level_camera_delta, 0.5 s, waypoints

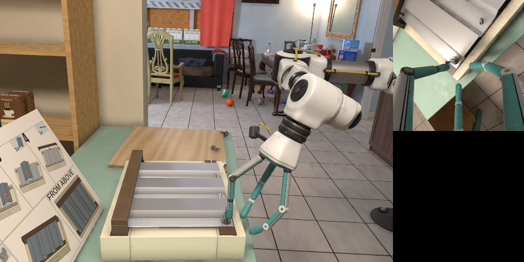R 112 399 606, -42 91 -7, 89 42 15, 51, tips 0 -29 199, 29 17 199, -29 17 199. Base. Camera 483, 1 32 95, 100 -4 0

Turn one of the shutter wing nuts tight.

R496501531500500500506t500491501i500499500m500500500 B500500500
